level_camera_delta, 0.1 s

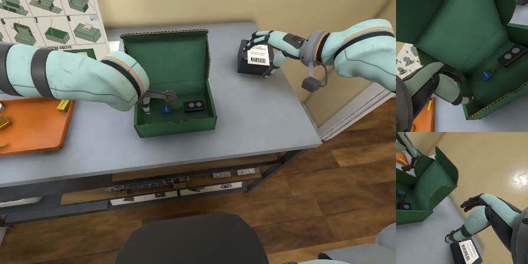R 158 292 380, -32 89 33, -61 -46 64, 70, tips 12 -2 105, 18 81 106, 3 80 106. L -130 378 305, 1 100 1, 24 1 -97, 34, tips 13 -16 104, 18 -63 105, 3 -62 105. Base. Head -8 50. Camera 1302, 2 87 50, 100 -2 0

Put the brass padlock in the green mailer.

R500500500500500500499t500501500 L445500478499485500499t500499500i499500500m500500500
